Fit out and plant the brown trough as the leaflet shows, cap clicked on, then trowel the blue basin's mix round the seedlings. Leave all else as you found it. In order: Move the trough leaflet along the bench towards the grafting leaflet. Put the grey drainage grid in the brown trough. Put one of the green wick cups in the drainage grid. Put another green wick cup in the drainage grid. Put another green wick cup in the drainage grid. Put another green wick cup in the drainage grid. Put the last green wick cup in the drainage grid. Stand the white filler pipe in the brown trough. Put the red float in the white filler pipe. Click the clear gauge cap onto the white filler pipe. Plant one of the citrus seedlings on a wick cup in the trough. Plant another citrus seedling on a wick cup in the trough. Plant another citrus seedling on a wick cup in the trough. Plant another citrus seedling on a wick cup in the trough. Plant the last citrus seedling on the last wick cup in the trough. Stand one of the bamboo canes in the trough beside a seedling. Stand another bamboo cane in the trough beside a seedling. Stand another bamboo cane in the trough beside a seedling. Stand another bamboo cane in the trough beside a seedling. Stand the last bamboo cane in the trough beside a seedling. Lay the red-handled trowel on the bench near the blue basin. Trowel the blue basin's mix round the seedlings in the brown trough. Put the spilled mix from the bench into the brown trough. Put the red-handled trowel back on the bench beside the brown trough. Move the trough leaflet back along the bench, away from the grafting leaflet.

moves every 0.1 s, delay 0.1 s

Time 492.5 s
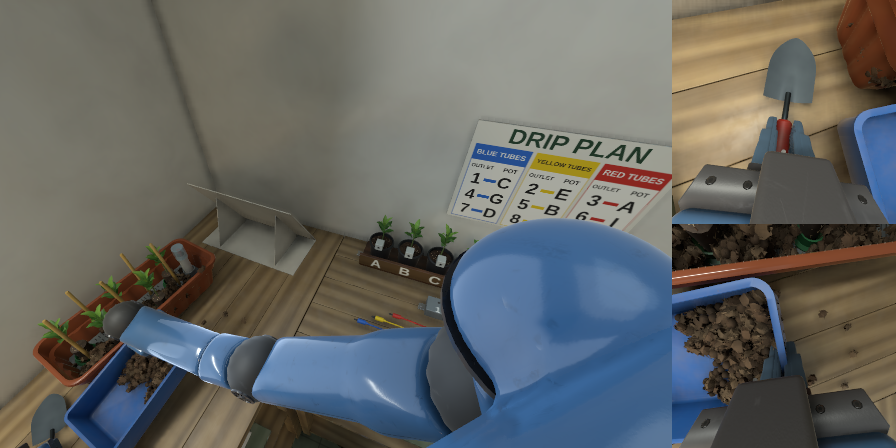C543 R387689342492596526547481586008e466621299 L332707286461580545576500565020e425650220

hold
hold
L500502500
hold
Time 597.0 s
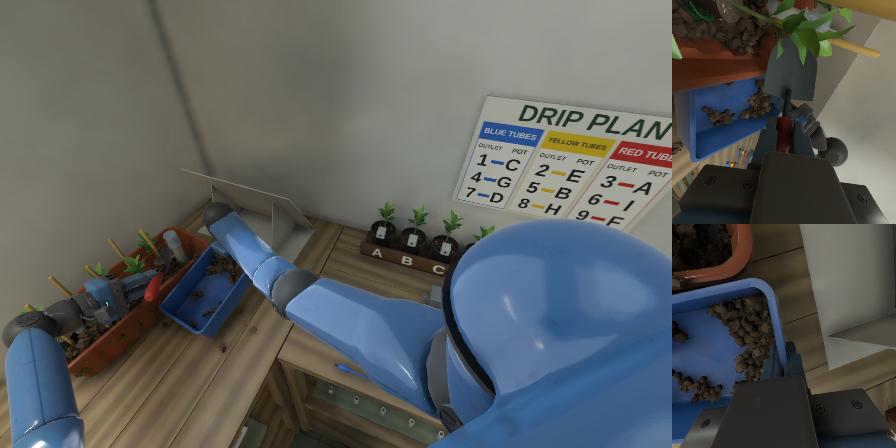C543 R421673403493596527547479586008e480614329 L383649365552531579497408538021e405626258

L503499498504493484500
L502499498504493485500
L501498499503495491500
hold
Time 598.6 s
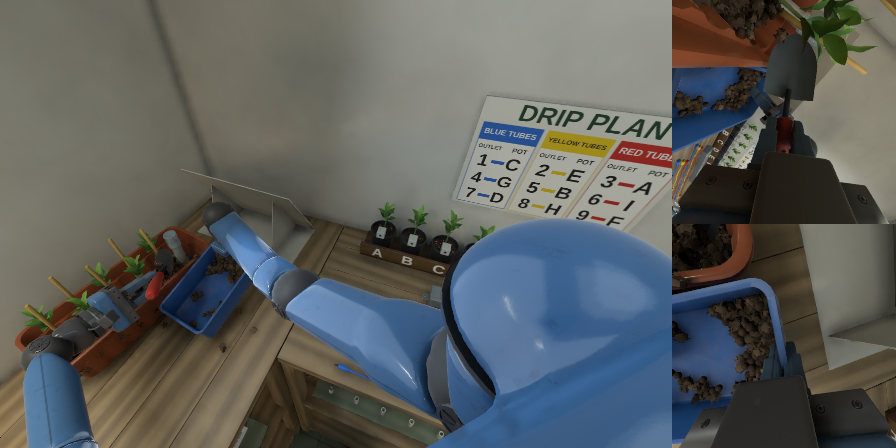C543 R421673403493596527547479586008e480614329 L384649364547513587468410530021e408632253

hold
hold
hold
hold
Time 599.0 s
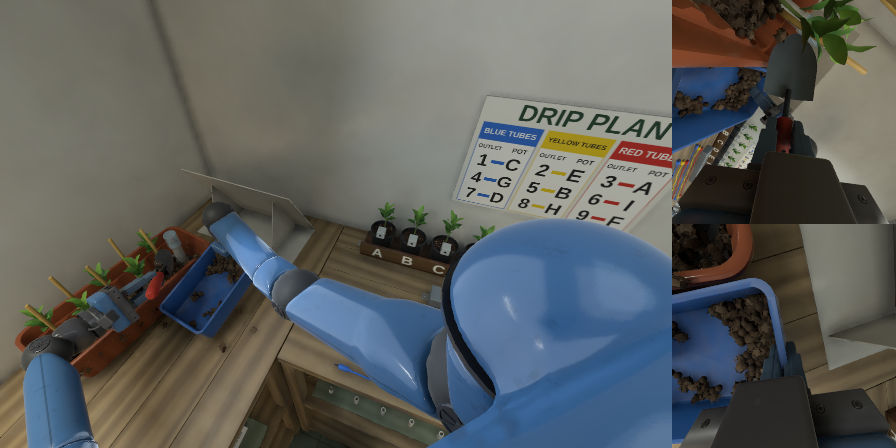C543 R421673403493596527547479586008e480614329 L384649364547513587468410530021e408632253

hold
hold
hold
hold
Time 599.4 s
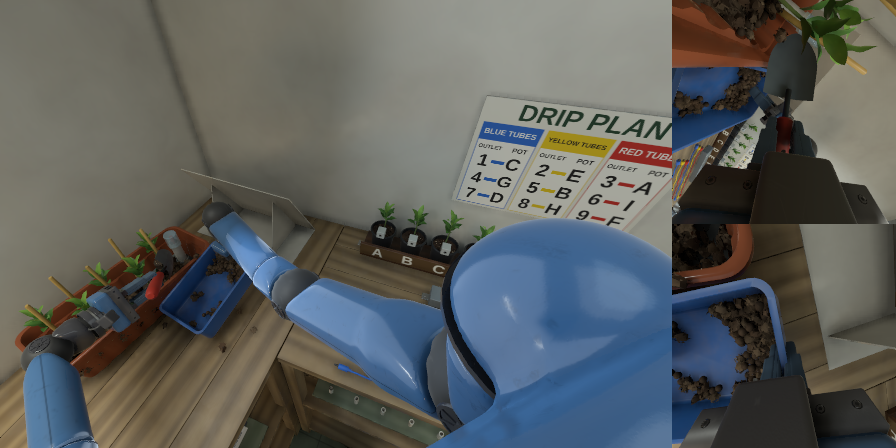C543 R421673403493596527547479586008e480614329 L384649364547513587468410530021e408632253

hold
hold
hold
hold
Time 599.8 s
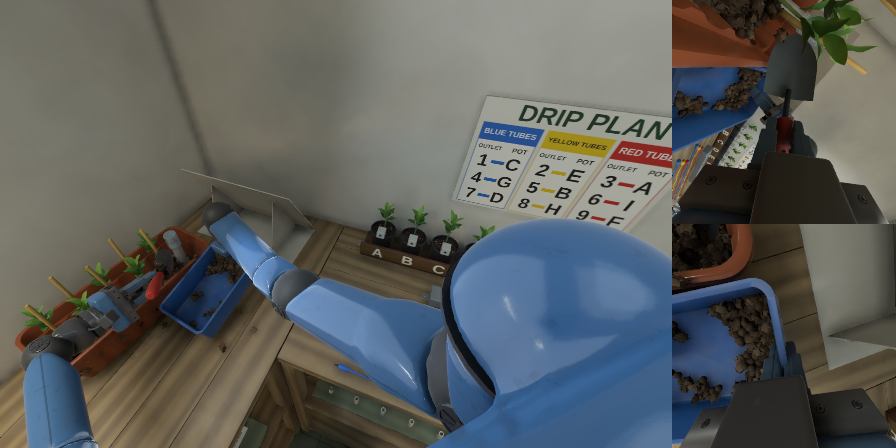C543 R421673403493596527547479586008e480614329 L384649364547513587468410530021e408632253

hold
hold
hold
hold
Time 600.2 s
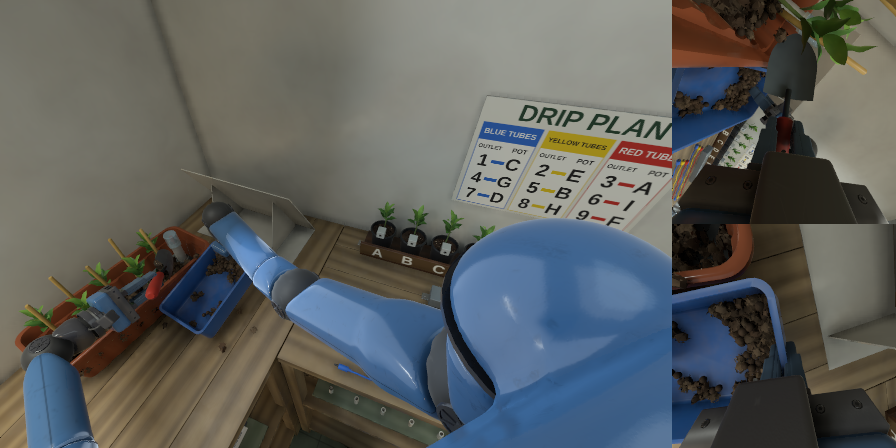C543 R421673403493596527547479586008e480614329 L384649364547513587468410530021e408632253

hold
hold
hold
hold
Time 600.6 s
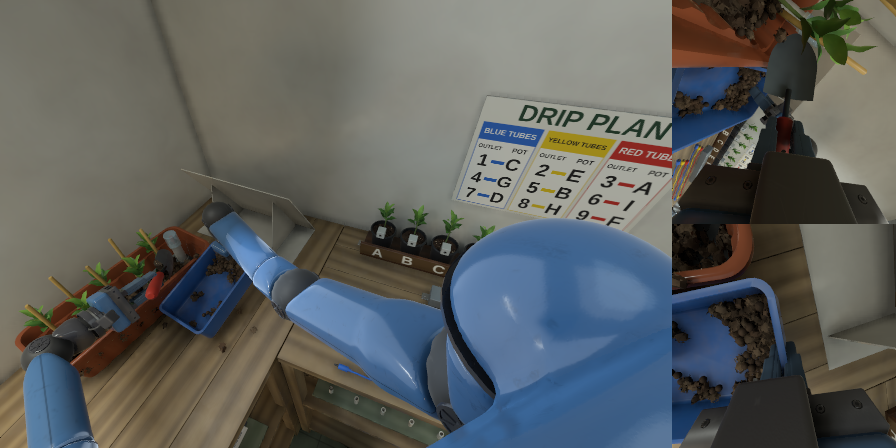C543 R421673403493596527547479586008e480614329 L384649364547513587468410530021e408632253

hold
hold
hold
hold
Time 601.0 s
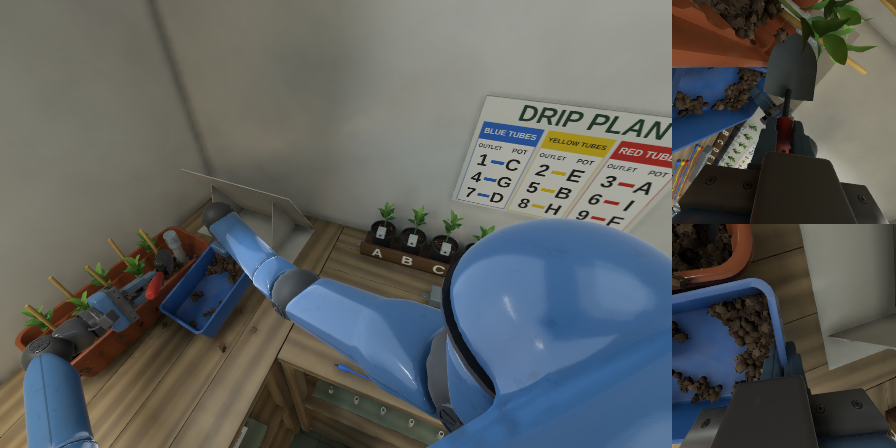C543 R421673403493596527547479586008e480614329 L384649364547513587468410530021e408632253

hold
hold
hold
hold
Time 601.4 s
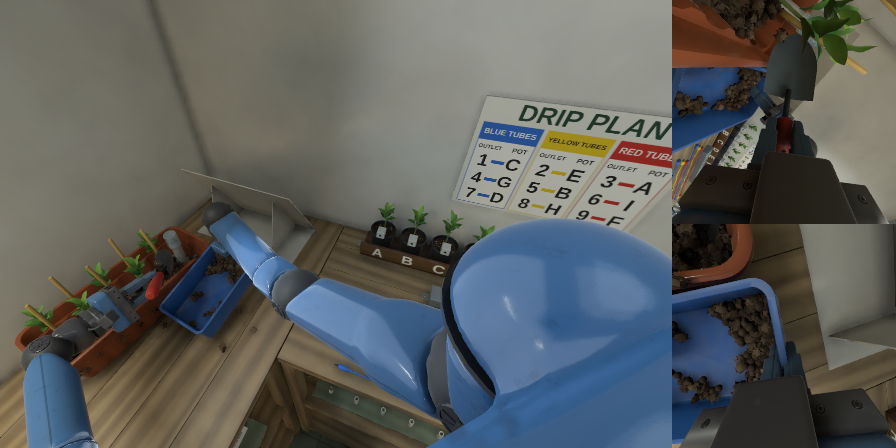C543 R421673403493596527547479586008e480614329 L384649364547513587468410530021e408632253

hold
L501498498501501501500
L503495493502505506500
L506491488503509512500
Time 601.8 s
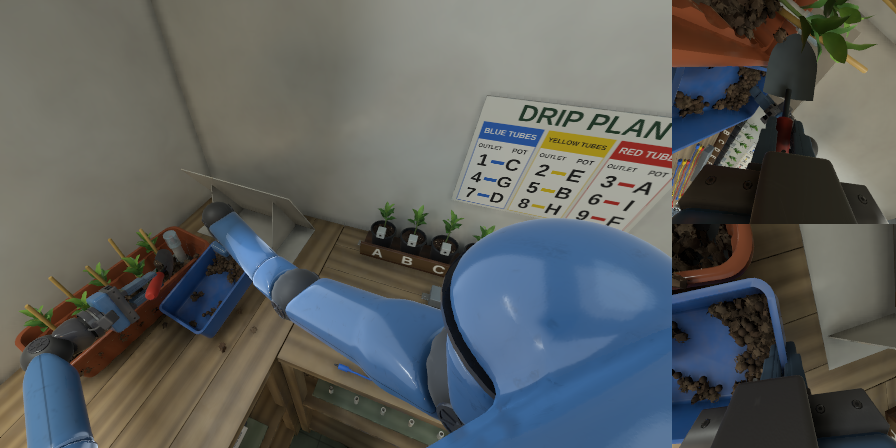C543 R421673403493596527547479586008e480614329 L384648364548513587470409530021e408632253

L506491489503511514500
L504495492503511514500
L503497493504511514500
L503498494504511514500
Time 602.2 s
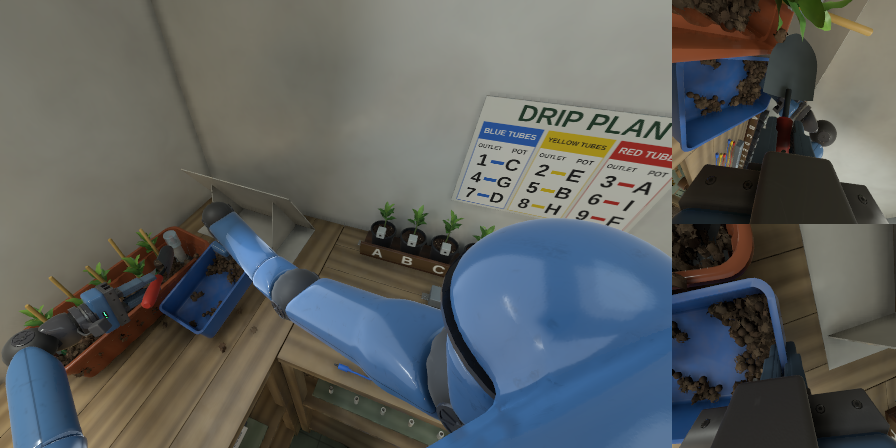C543 R421673403493596527547479586008e480614329 L386646360558520579495404528021e406630254

L503498494503511514500
L504499494503511515500
L503500494504511515500
L503501494504511514500
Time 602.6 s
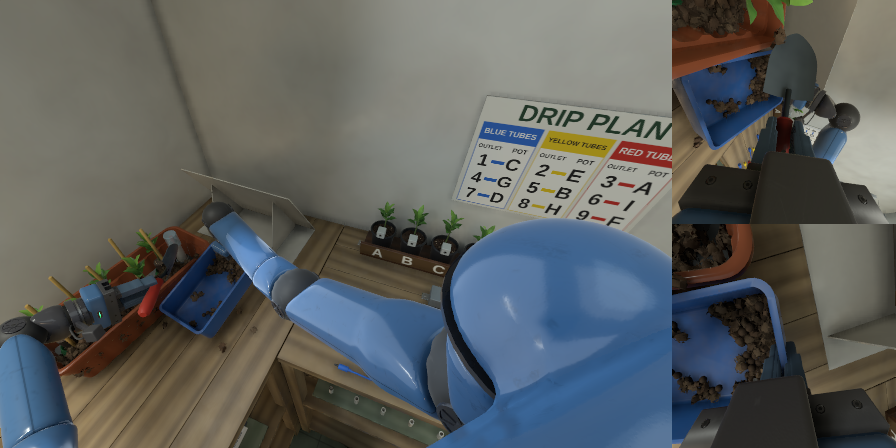C543 R421673403494596527547479586008e480614329 L388646357565530569522405521021e403626256

L503501493503511514500
L502501493503511514500
L502502494504511514500
L502503494504511514500
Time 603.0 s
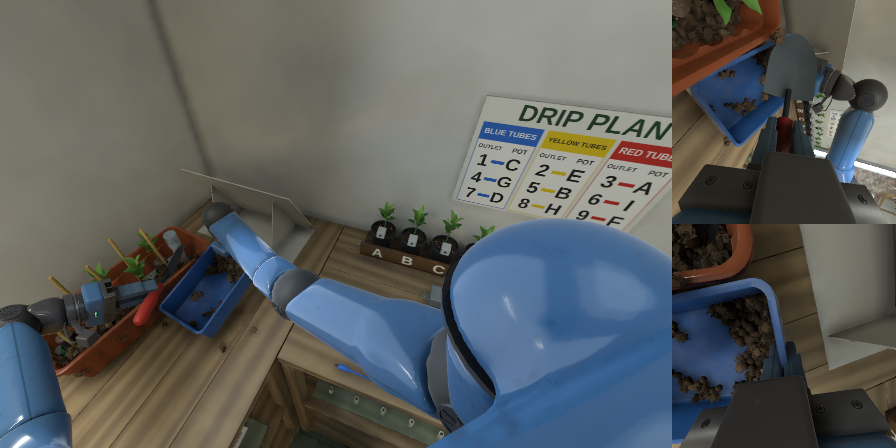C543 R421673403494596527547479586008e480614329 L388647355568541560545411510021e401623259

L502503494503511515500
L501503494503511515500
L501503494503511514500
L502504493503511514500
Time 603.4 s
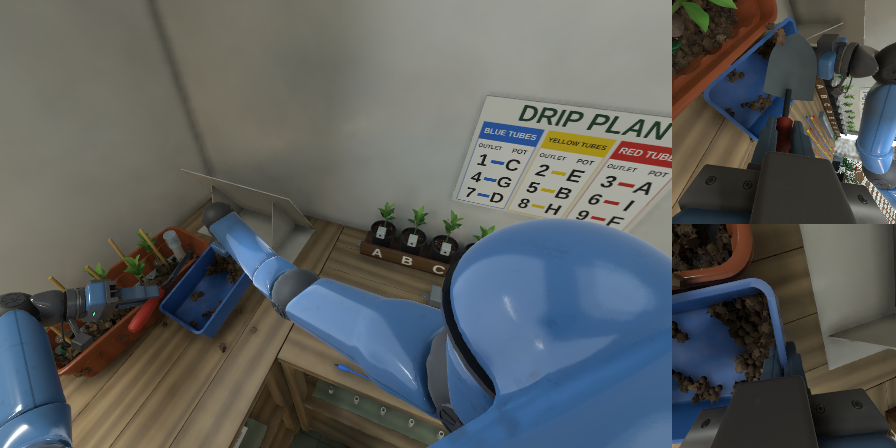C543 R421673403493596527547479586008e480614329 L389649352567554551564423496021e401620261

L502505493504511514500
L501505494504511514500
L500505494503511515500
L500506494503511515500
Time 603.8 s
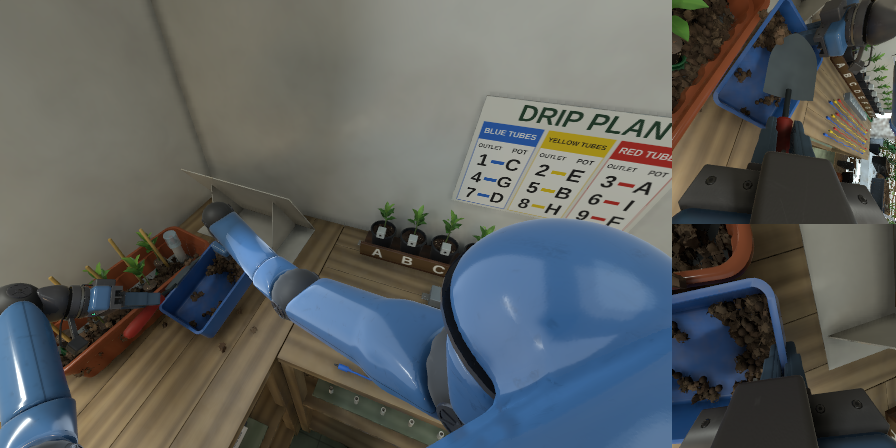C543 R421673403494596527547479586008e480614329 L389651350562566543578440480021e403621262

L501507493504511514500
L501507493504511514500
L500507493503511514500
L500508493503511514500
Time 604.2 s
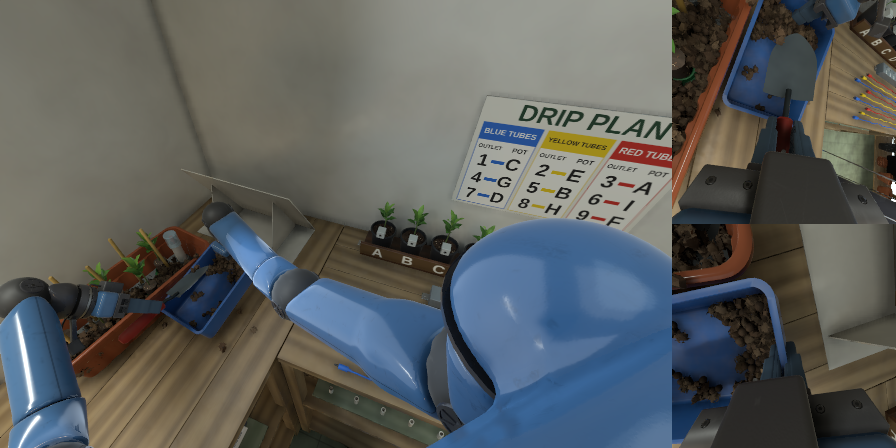C543 R421673403494596527547479586008e480614329 L389655347553577537584460463021e405623262

L500509494504511514500
L499510494504511515500
L499511493503510515500
L500511493503510514500
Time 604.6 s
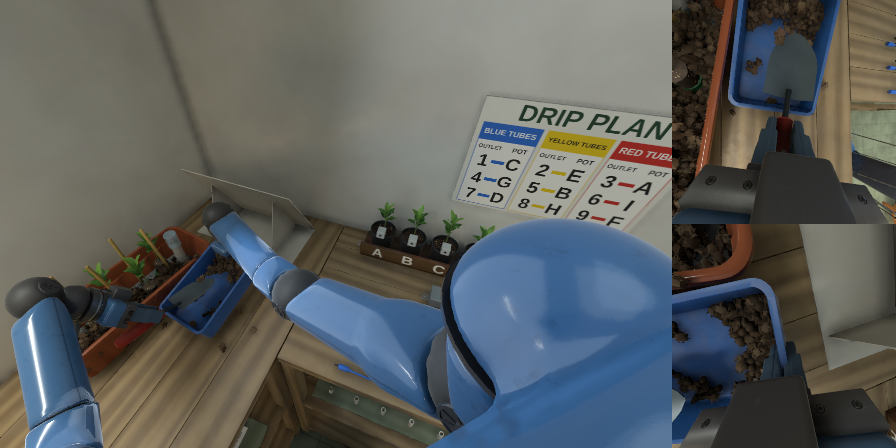C543 R421673403494596527547479586008e480614329 L388660344540585533583482447021e409626261

L501512494504511514500
L503513497504511514500
L511513506505508512500
L520512517506505510500
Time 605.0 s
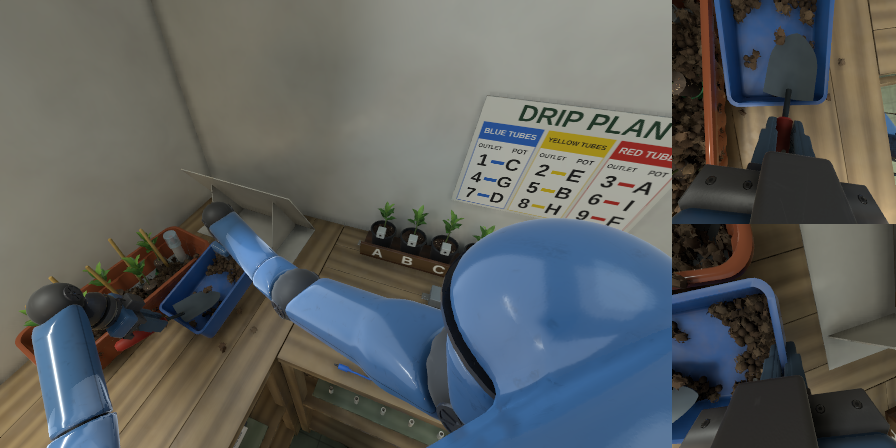C543 R421673403494596527547479586008e480614329 L390666343527591533575502434021e415632258

L523510523508504508500
L522510525509503505500
L518509526510502499500
L515508527510501493500
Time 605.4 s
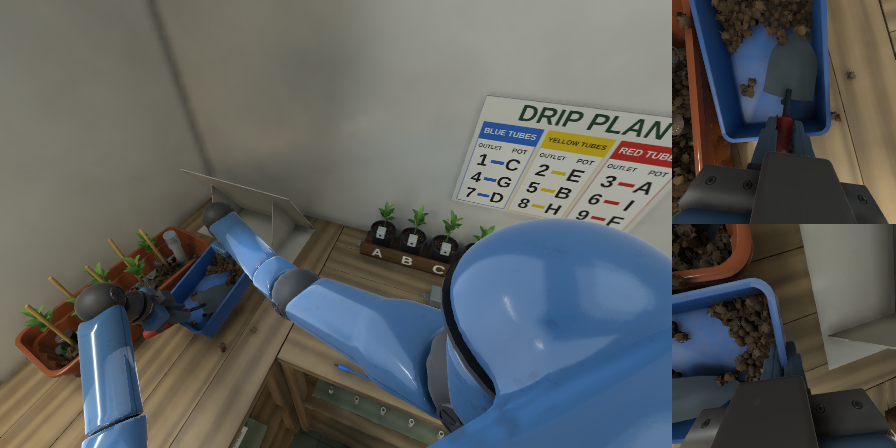C543 R421673403493596527547479586008e480614329 L399671353520588543570517431021e422635258

L515504530509500493500
L514499529506499494500
L506495515502498494500
L496493501499497494500
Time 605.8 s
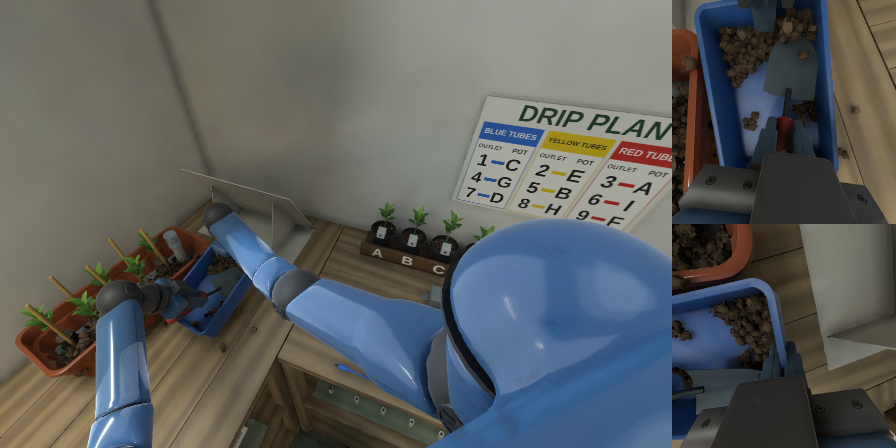C543 R421673403494596527547479586008e480615329 L405672365529580552572517433021e422632262

L489492495498494490500
L484492492498491487500
L482493485500490490500
L484494478502490493500
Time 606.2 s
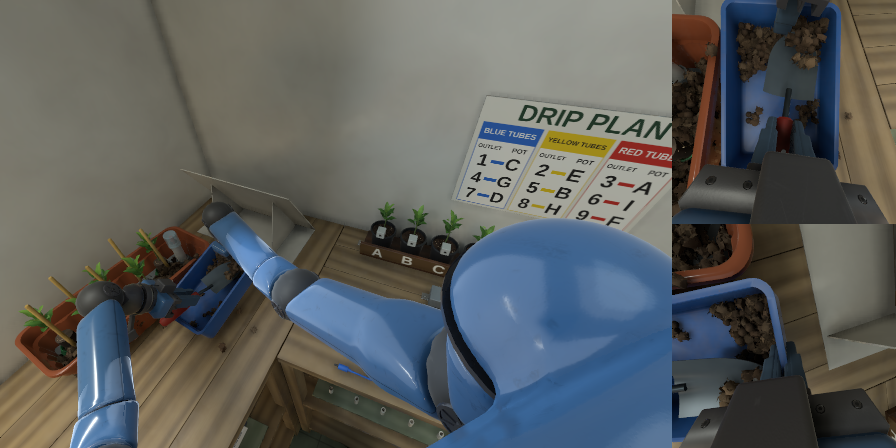C543 R421673403493596527547480586008e480614329 L399669363536577553580504440021e418629263

L486495473502491495500
L487496473501493497500
L493498483500496499500
L498499494
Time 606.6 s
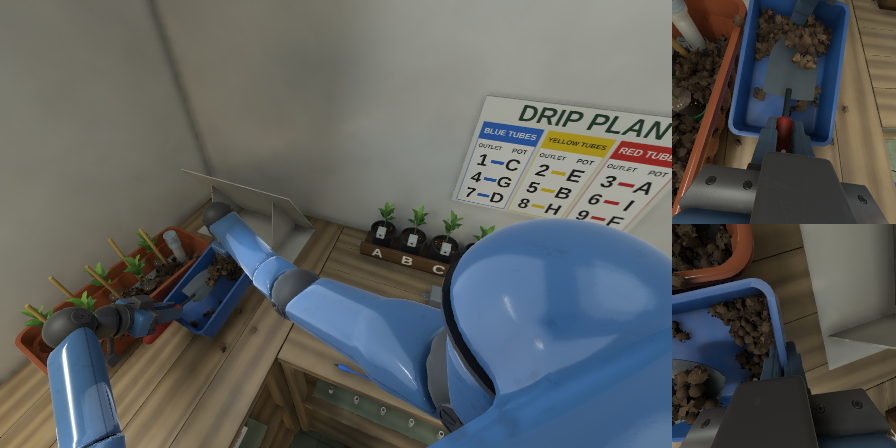C543 R421673403493596527547479586008e480614329 L393668352533574559587500451021e417636253

hold
hold
hold
hold
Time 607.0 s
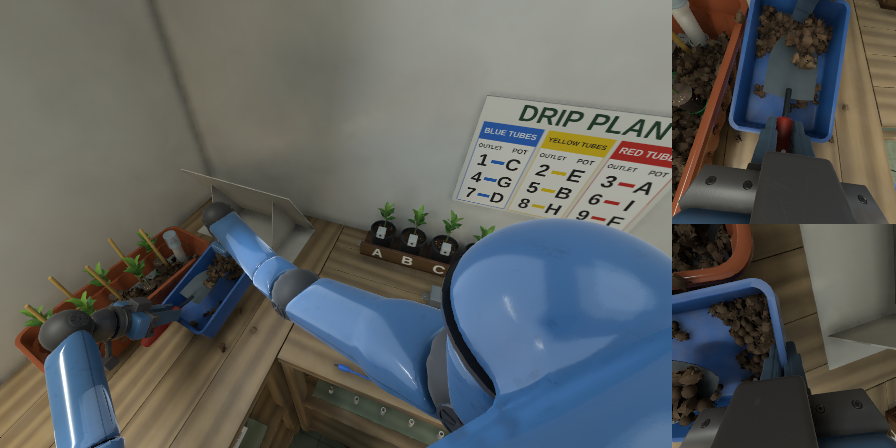C543 R421673403494596527547479586008e480614329 L393668352533574559587500451021e418637251

hold
hold
hold
hold
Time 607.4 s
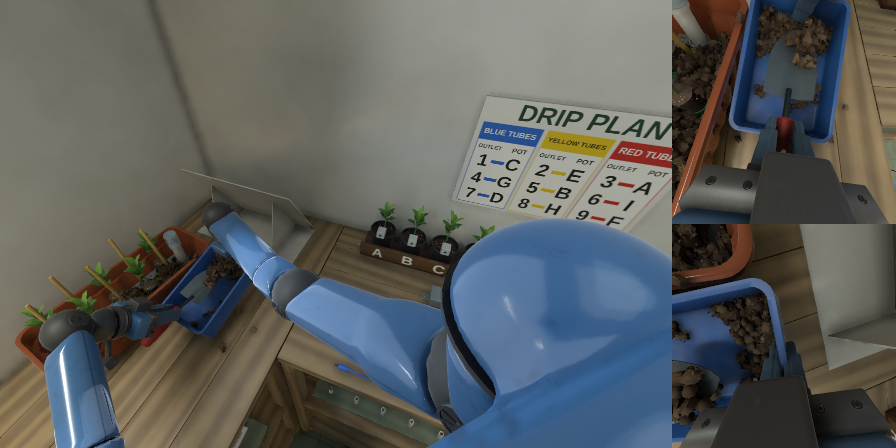C543 R421673403494596527547479586008e480614329 L393668352533574559587500451021e418637252

hold
hold
hold
hold
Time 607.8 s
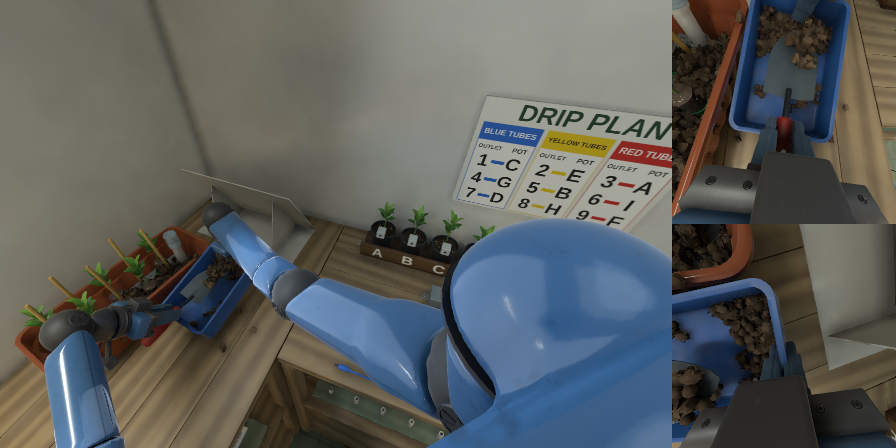C543 R421673403494596527547479586008e480614329 L393668352533574559587500451021e418637252

hold
hold
hold
L497487497499497501500
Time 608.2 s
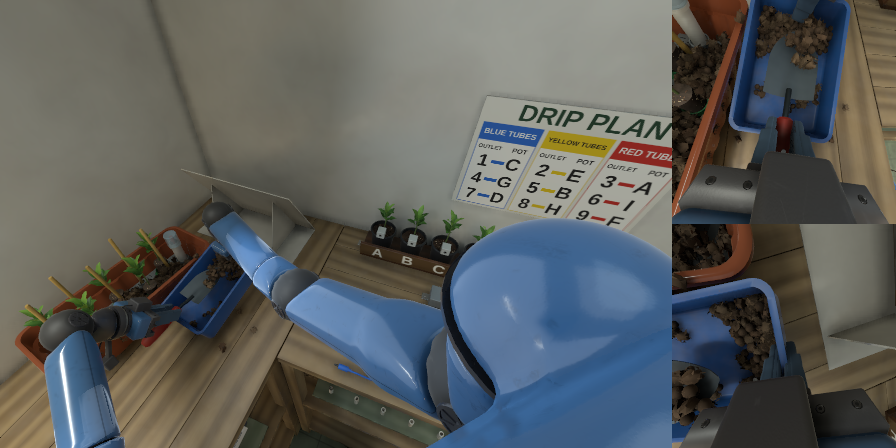C543 R421673403493596527547479586008e480614329 L393668352533574559587500451021e418637252

L493477495498493502500
L492479498499489503500
L492486504500485503500
L490491507499483501500
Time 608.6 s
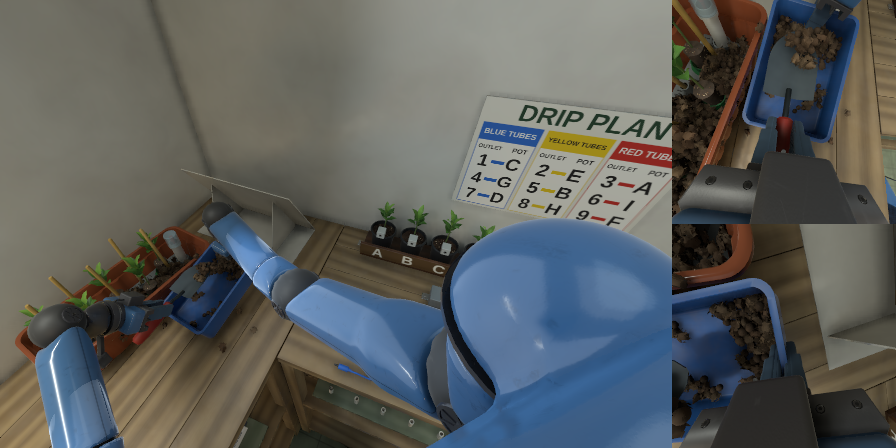C543 R421673403494596527547479586008e480614329 L389661351522576561593502463021e418638251

L488495509498483499500
L485497510497485495500
L483500510495488490500
L482501510494490487500
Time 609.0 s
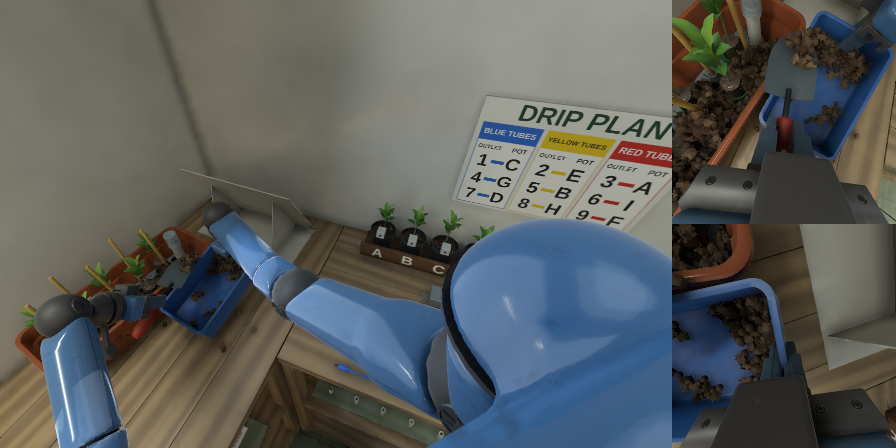C543 R421673403493596527547479586008e480614329 L383659356511578562599496487021e419636253

L485501509494491486500
L491499508494492485500
L497496506494492485500
L500494504493492486500
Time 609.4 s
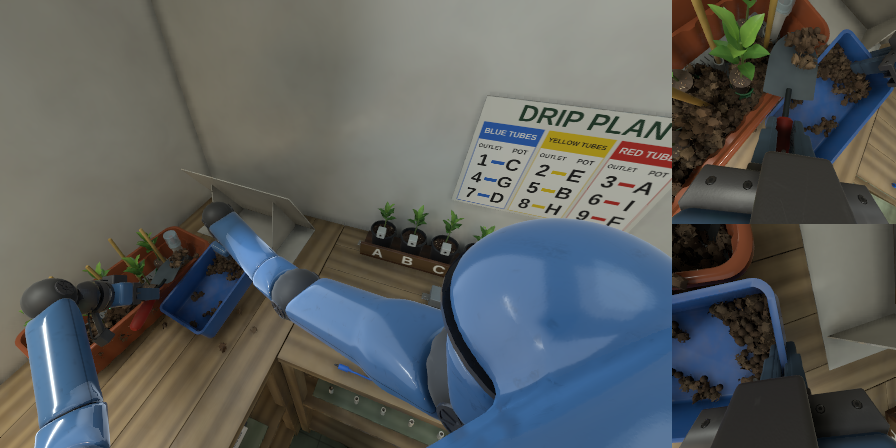C543 R421673403494596527547479586008e480614329 L378660360521580556596473502021e411627261

L502494504493492486500
L504493504494492485500
L504493504494492485500
L504493504494492486500
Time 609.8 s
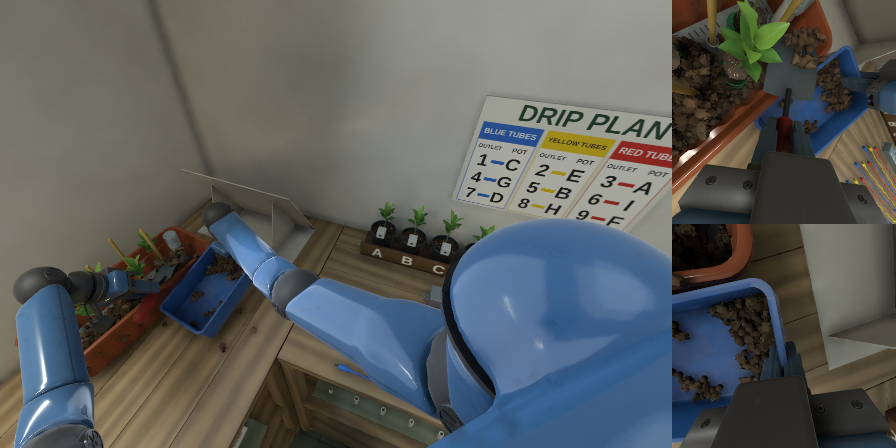C543 R421673403493596527547479586008e480614329 L379658362533580551586453518021e406619267

L504493504495491486500
L504493503496491485500
L503492503497491485500
L502491502498490485500
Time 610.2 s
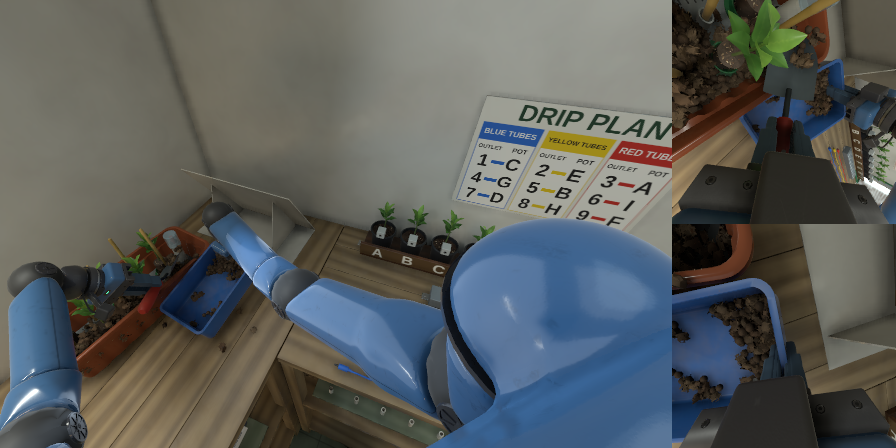C543 R421673403493596527547479586008e480614329 L381655364544575550570437533021e402612270

L502492501499490485500
L503492501500490486500
L503491501500489486500
L503491500500489486500
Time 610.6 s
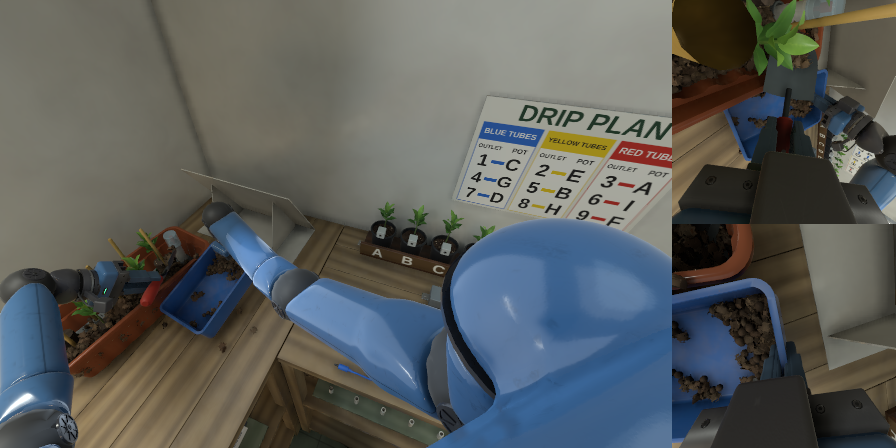C543 R421673403494596527547479586008e480614329 L382652365551565556548424544021e400611269

L502492500501489485500
L502492500502489485500
L502493500502490485500
L502494500502490485500
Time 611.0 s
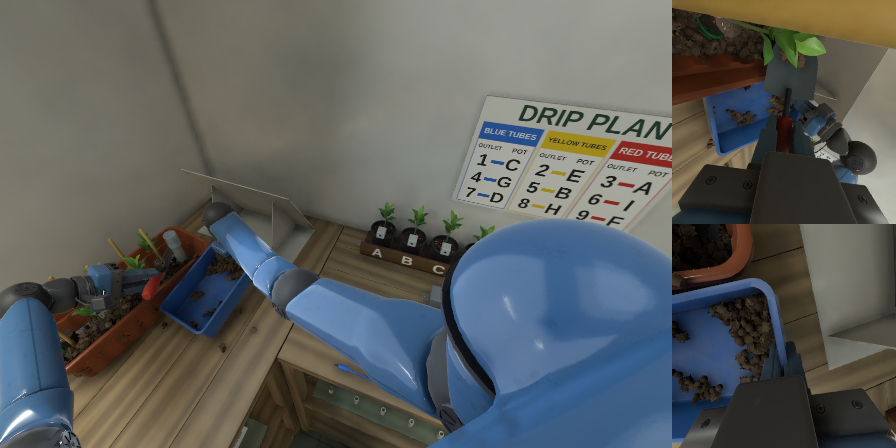C543 R421673403493596527547479586008e480614329 L382649366554552566522416549021e401616265

L502495500503490485500
L502496500503491485500
L502495500503491485500
L502496500504490485500
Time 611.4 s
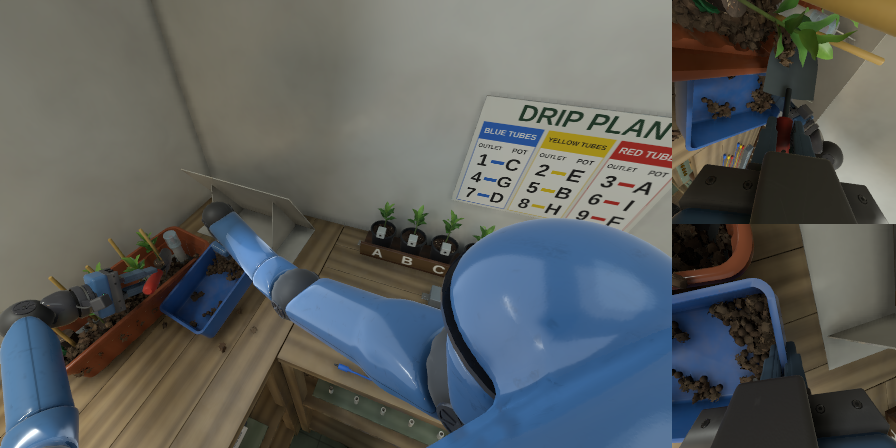C543 R421673403493596527547479586008e480614329 L383647366555537575494412547021e402622261

L502497500504491485500
L502497499504491485500
L501497499504491486500
L501499499502495492500
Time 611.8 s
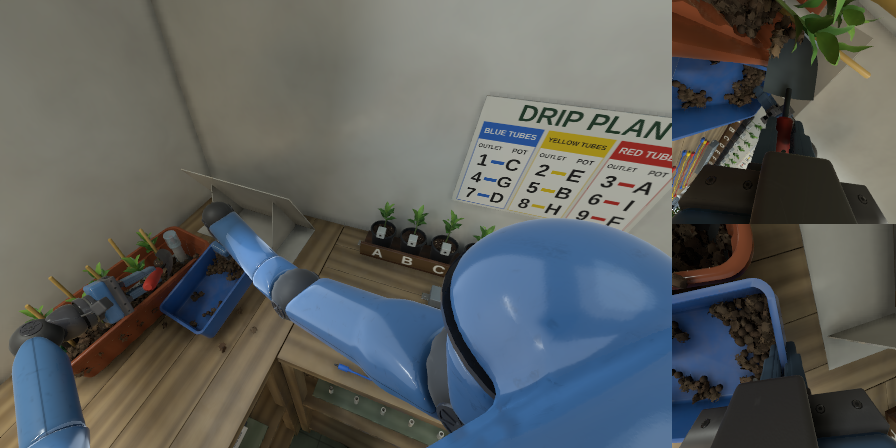C543 R421673403494596527547479586008e480614329 L384646366549520584467414540021e406628256

L501499500501499498500
L501499500
L501499499500500500500
hold
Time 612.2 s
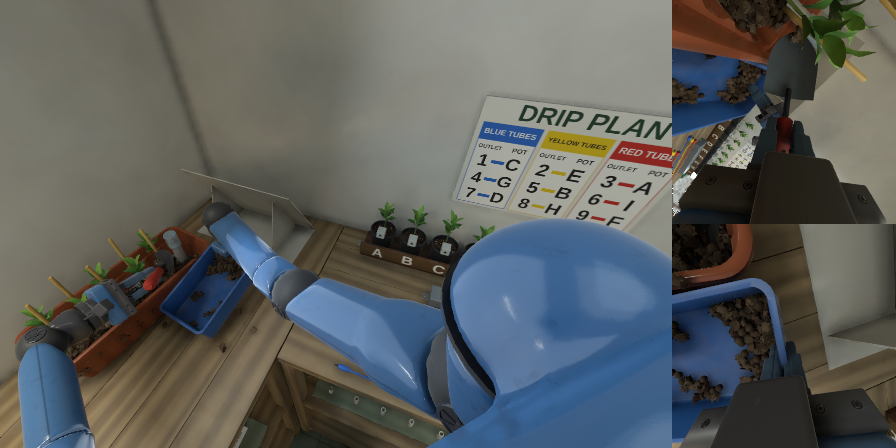C543 R421673403494596527547479586008e480614329 L384646366548517586462415538021e407630255

hold
hold
hold
hold
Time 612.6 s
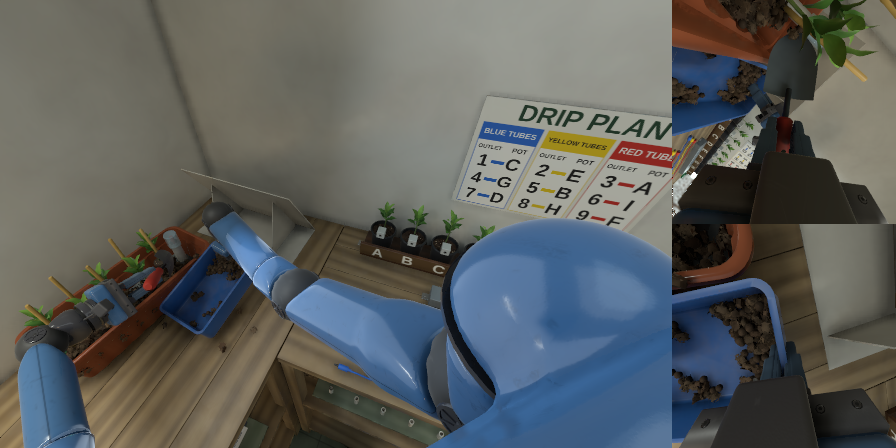C543 R421673403494596527547479586008e480614329 L384646366548517586462415538021e407630255

hold
hold
hold
hold
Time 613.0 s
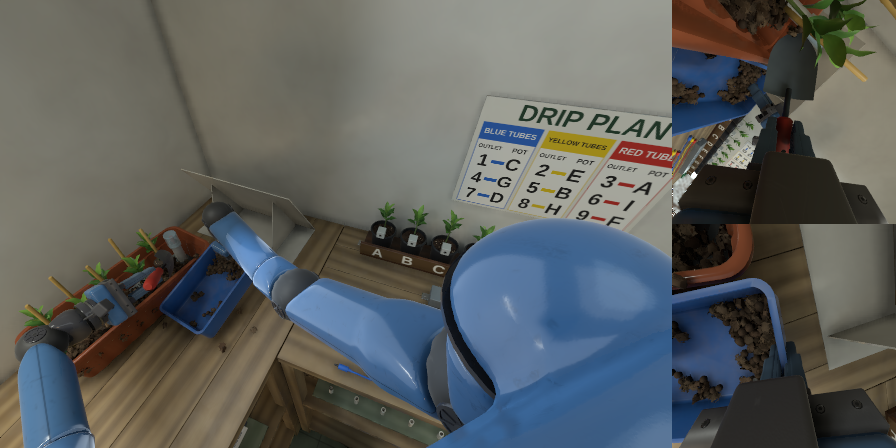C543 R421673403494596527547479586008e480614329 L384646366548517586462415538021e407630255

hold
hold
hold
hold
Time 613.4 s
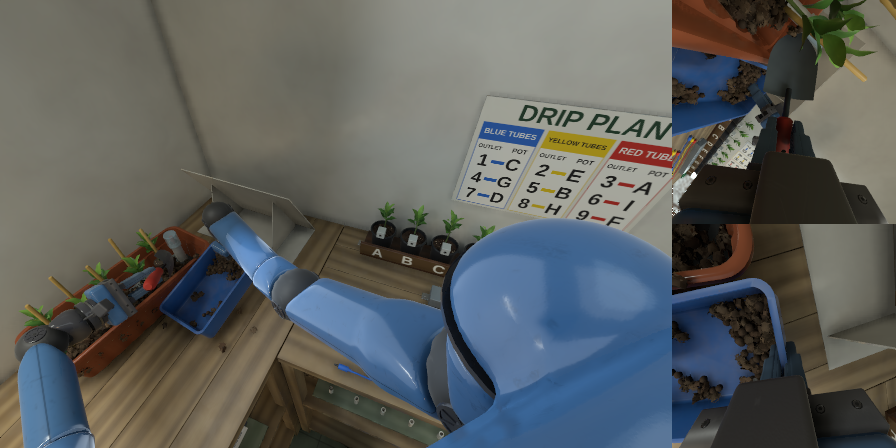C543 R421673403494596527547479586008e480614329 L384646366548517586462415538021e407630255

hold
hold
hold
hold
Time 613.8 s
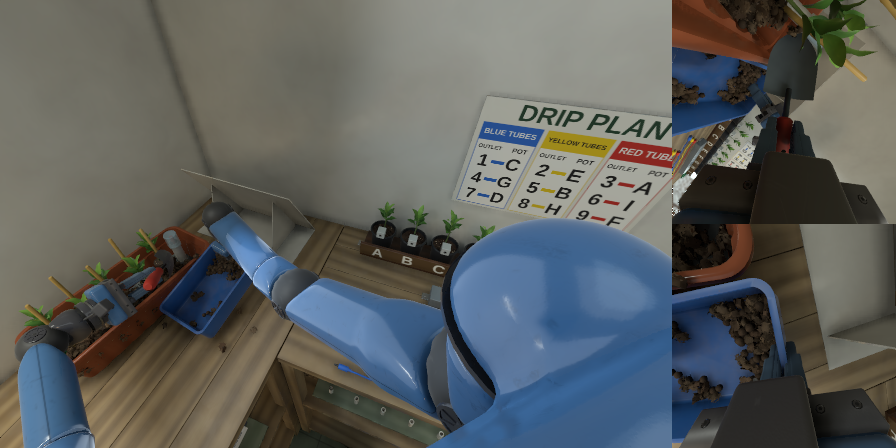C543 R421673403494596527547479586008e480614329 L384646366548517586462415538021e407630255

hold
hold
hold
hold
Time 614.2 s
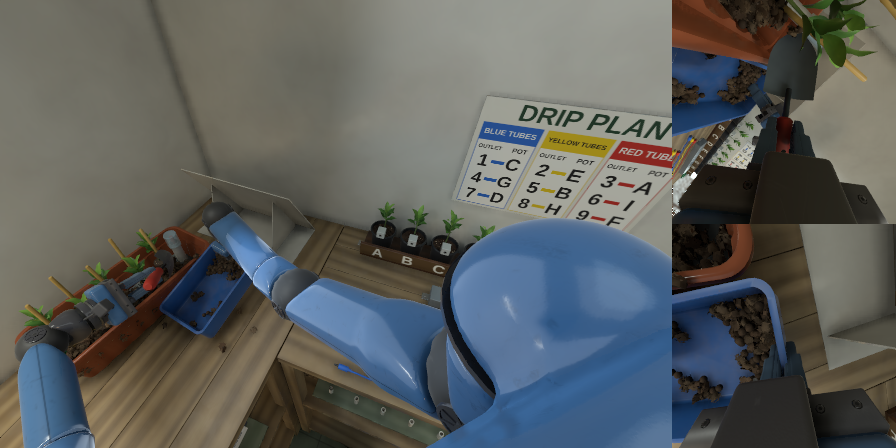C543 R421673403494596527547479586008e480614329 L384646366548517586462415538021e407630255

hold
hold
hold
hold
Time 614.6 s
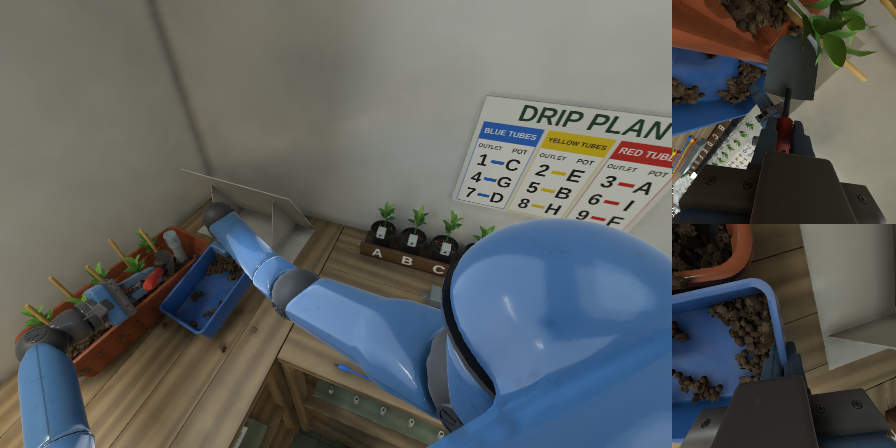C543 R421673403494596527547479586008e480614329 L384646366548517586462415538021e407630255

hold
hold
hold
hold
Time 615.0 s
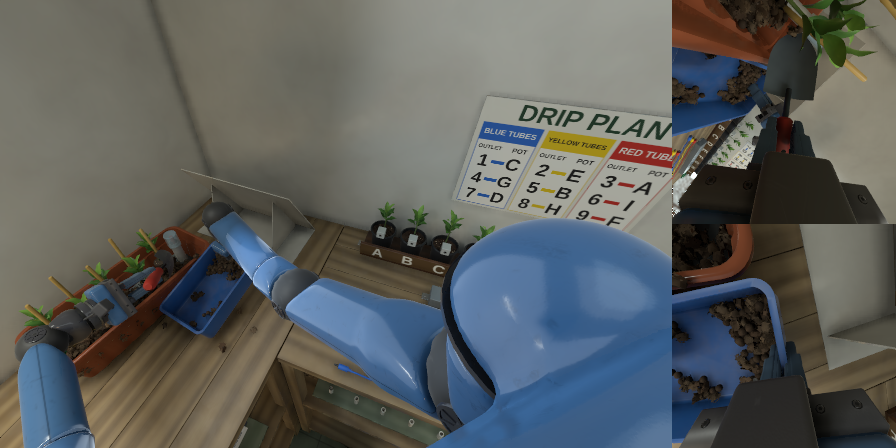C543 R421673403494596527547479586008e480614329 L384646366548517586462415538021e407630255

hold
hold
hold
hold
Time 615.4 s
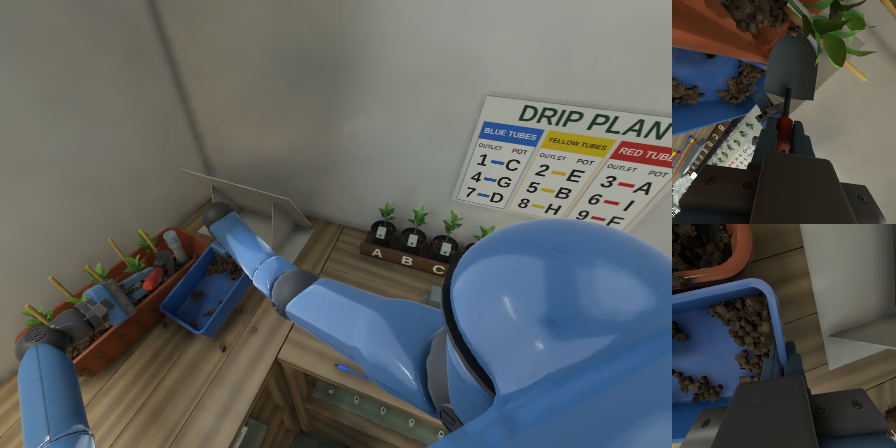C543 R421673403494596527547479586008e480614329 L384646366548517586462415538021e407630255

hold
hold
hold
hold
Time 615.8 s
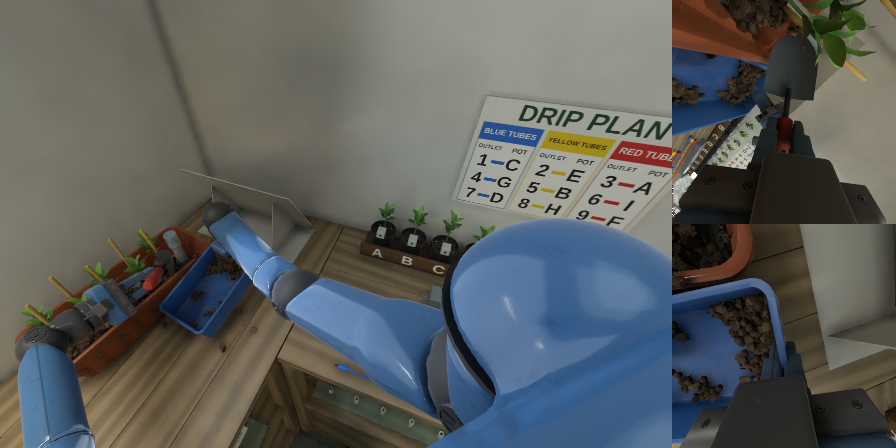C543 R421673403494596527547479586008e480614329 L384646366548517586462415538021e407630255

hold
hold
hold
hold
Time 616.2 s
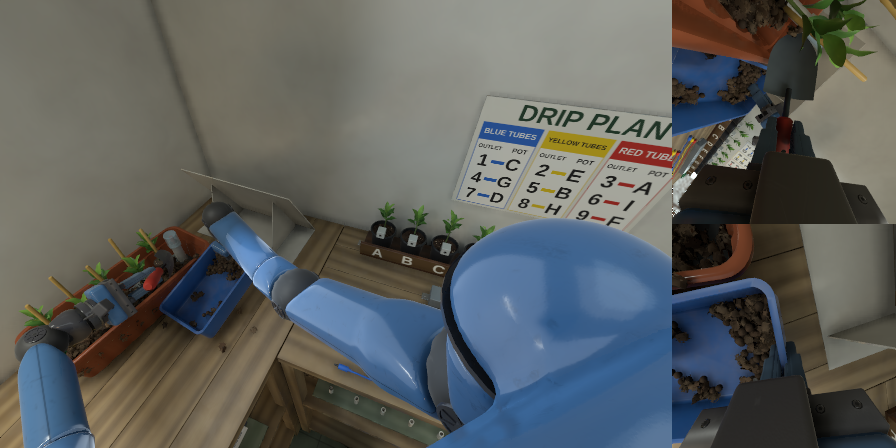C543 R421673403494596527547479586008e480614329 L384646366548517586462415538021e407630255

hold
hold
hold
hold
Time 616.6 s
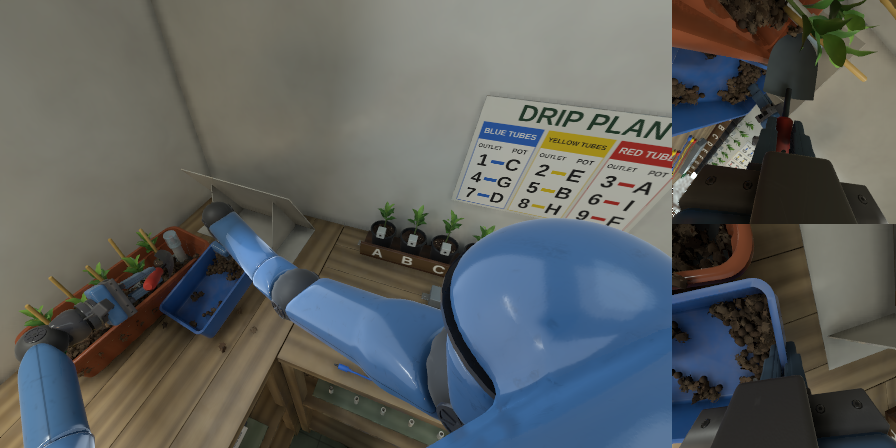C543 R421673403494596527547479586008e480614329 L384646366548517586462415538021e407630255

hold
hold
hold
hold
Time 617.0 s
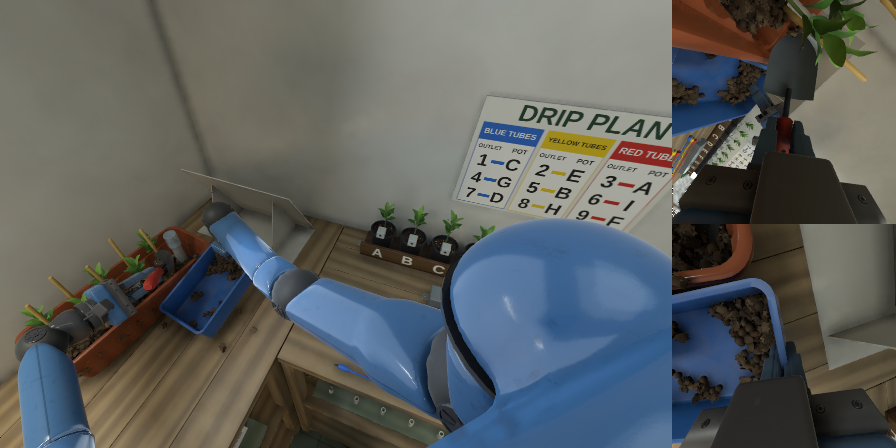C543 R421673403494596527547479586008e480614329 L384646366548517586462415538021e407630255

L502496494501505506500
L504493489501510513500
L503494489501511515500
L502498491501511514500
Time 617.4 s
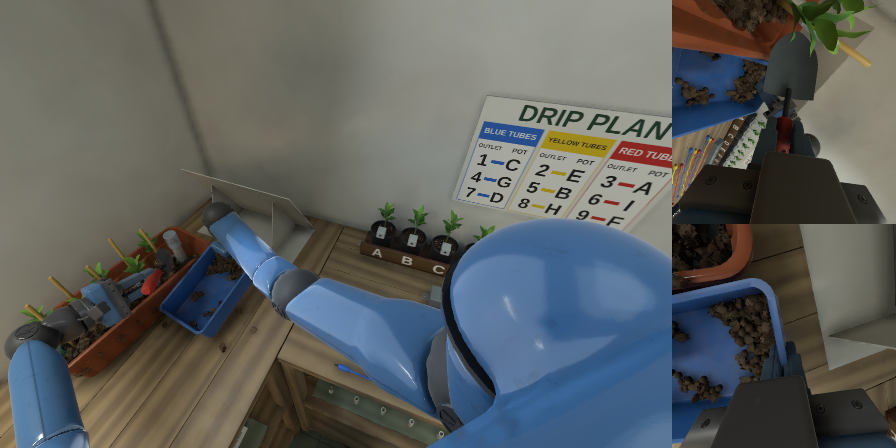C543 R421673403494596527547479586008e480614329 L385644363553523581477411540021e406629255

L501500492501511514500
L500500493501511515500
L500502494501512515500
L500503494501512514500
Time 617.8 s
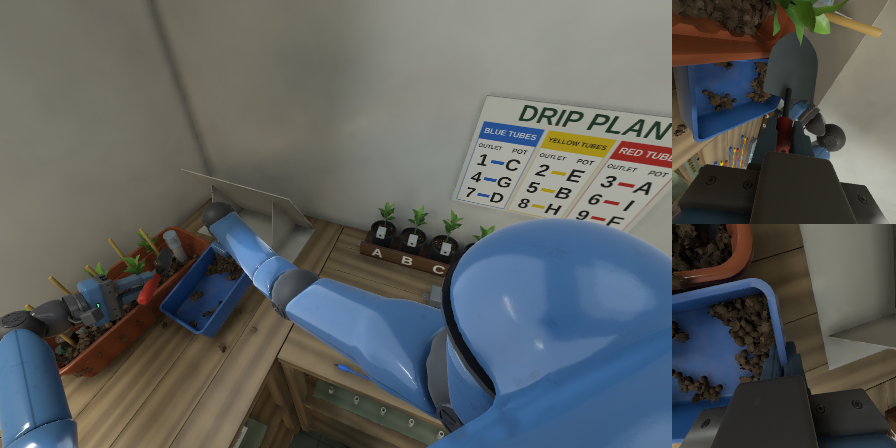C543 R421673403494596527547479586008e480614329 L385645360560534572505408540021e403625257

L500503493501511514500
L500504492501511515500
L500503492501511515500
L501503491501511514500
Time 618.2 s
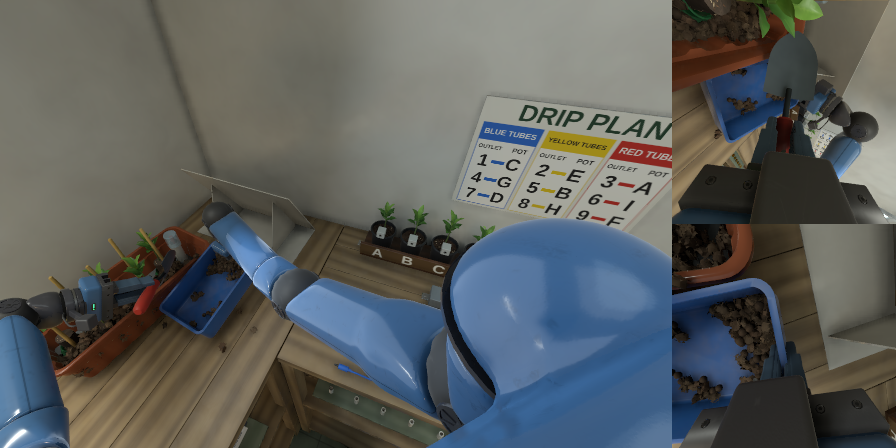C543 R421673403494596527547479586008e480614329 L384647357563547562532412535021e401621260

L502503491501511514500
L503503490501511515500
L504503489501511515500
L505503488501511515500
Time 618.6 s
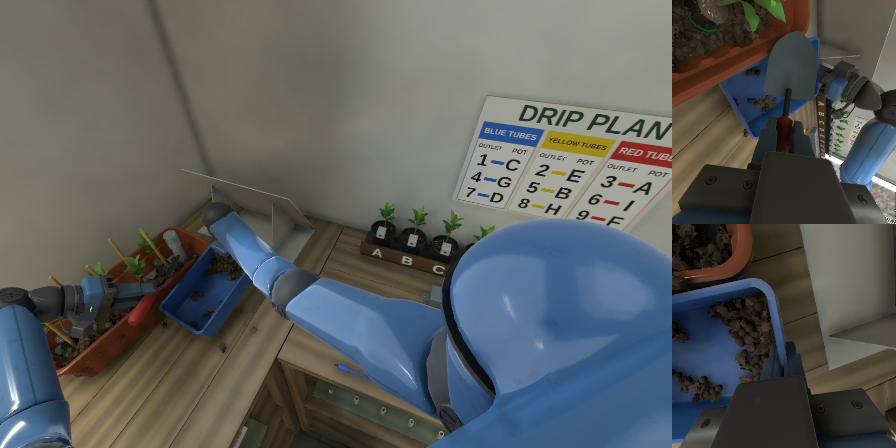C543 R421673403494596527547479586008e480614329 L385649353560561552557422526021e401620262

L506503488501511514500
L506505487501511514500
L505507487501511515500
L504510488501511514500
